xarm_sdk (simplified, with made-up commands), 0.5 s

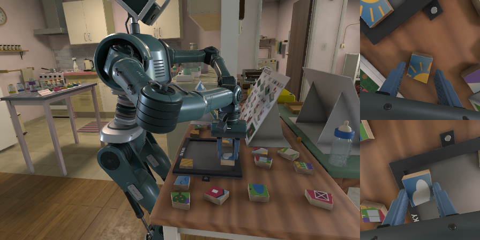R 384 -226 60, 0 1 -100, -99 10 0, 42. L 405 88 48, 0 0 -100, -63 78 0, 51. Base. Camera 319 -878 405, -13 94 -32, 99 13 -5
right.set_servo_cartesian([384.3, -226.0, 60.3, 179.9, 0.3, -95.9])
right.set_gripper_position(325)
left.set_servo_cartesian([404.8, 87.5, 48.0, 180.0, -0.3, -140.9])
left.set_gripper_position(390)
base.move(0.0, 0.0, 0.0)

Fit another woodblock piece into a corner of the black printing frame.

right.set_servo_cartesian([386.9, -227.4, 39.6, 179.9, 0.3, -95.6])
right.set_gripper_position(305)
left.set_servo_cartesian([405.6, 88.4, 30.1, 179.9, 0.2, -140.8])
base.move(-0.1, 0.1, 0.0)
